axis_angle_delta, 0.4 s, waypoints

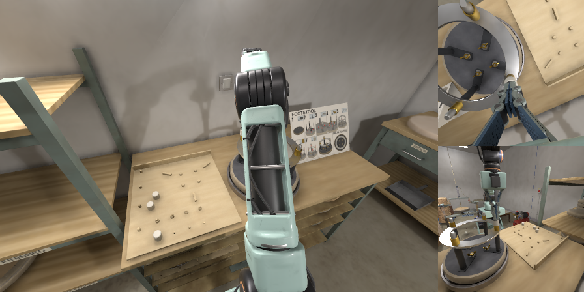R 601 -209 283, 2 0 -100, 22 98 0, 0. Base. Camera -3 110 681, 75 -25 -61, -31 -95 0

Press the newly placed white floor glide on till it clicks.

position: 0.4 -0.1 -0.4
base: 0.0 0.0 0.0
